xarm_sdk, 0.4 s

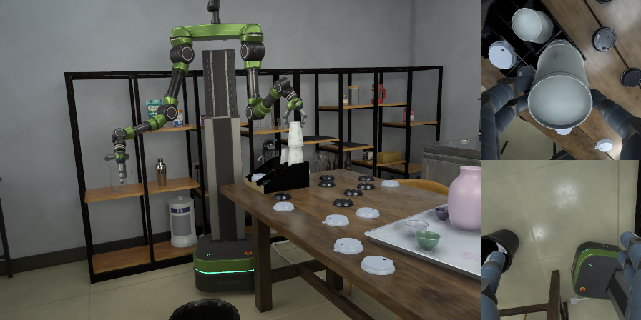R 464 -544 874, 0 0 -100, -97 -26 0, 126, tips 0 -74 145, 12 73 147, -12 73 147. L 393 425 1114, 0 0 -100, 43 91 0, 58, tips 0 38 145, 12 -38 146, -12 -37 146. Base. Camera 2404 94 1276, -99 1 -17, 2 100 -5
right.set_servo_cartesian([464.1, -544.0, 873.6, 179.9, 0.0, -75.1])
right.set_gripper_position(850)
right.move_thumb(0.0, -74.4, 145.5)
right.move_index(11.5, 73.3, 146.5)
right.move_middle(-11.5, 72.9, 147.0)
left.set_servo_cartesian([392.6, 425.4, 1114.0, 179.9, -0.1, 154.8])
left.set_gripper_position(392)
left.move_thumb(0.0, 37.9, 145.1)
left.move_index(11.5, -37.7, 146.5)
left.move_middle(-11.5, -37.1, 146.2)
base.move(0.0, 0.0, 0.0)

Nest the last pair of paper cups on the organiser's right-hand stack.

right.set_servo_cartesian([464.3, -544.1, 873.6, 179.9, -0.1, -75.1])
right.move_thumb(0.0, -74.7, 145.3)
right.move_index(11.5, 73.9, 146.5)
right.move_middle(-11.5, 73.3, 146.9)
left.set_servo_cartesian([392.1, 425.2, 1049.5, 179.7, 0.1, 154.8])
left.set_gripper_position(293)
left.move_thumb(0.0, 31.7, 144.1)
left.move_index(11.5, -30.8, 145.8)
left.move_middle(-11.5, -32.4, 145.6)
base.move(0.0, -0.2, 0.0)
